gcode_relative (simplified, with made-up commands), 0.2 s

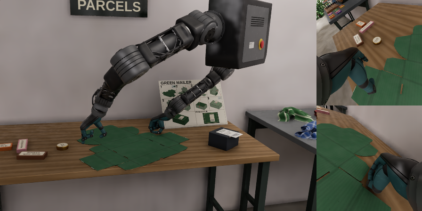R 459 -43 -6, 4 24 -97, 100 1 5, 0, tips 16 41 104, 20 50 106, 7 45 63, -10 43 56. L 465 396 90, -7 -26 -96, -78 -58 22, 44, tips 15 -13 110, 15 -102 125, 6 -43 74, -10 -40 67. Base. Camera -553 1281 597, 58 -78 -25, -80 -60 3

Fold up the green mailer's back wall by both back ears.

T1 M100 (thumb) -1.6 -8.7 6.3
T1 M100 (index) -2.1 7.6 6.4
T1 M100 (middle) 0.0 0.5 -1.4
T1 M100 (ring) 0.0 0.5 -1.0
T2 G91 G1 X5.9 Y-1.4 Z-2.1 A-0.1 B-1.7 C-5.4 S39.1
T2 M100 (thumb) 0.7 -6.0 -1.4
